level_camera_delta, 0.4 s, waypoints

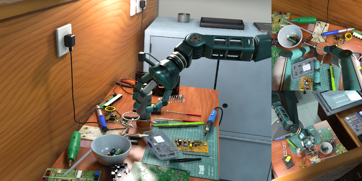R 28 435 907, -58 81 -2, 37 29 88, 46, tips 0 -32 152, 27 16 153, -27 16 152. Camera 563, 1 40 92, 100 -3 0

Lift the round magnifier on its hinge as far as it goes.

R500500500500500500499t500500500i500500500m500500500
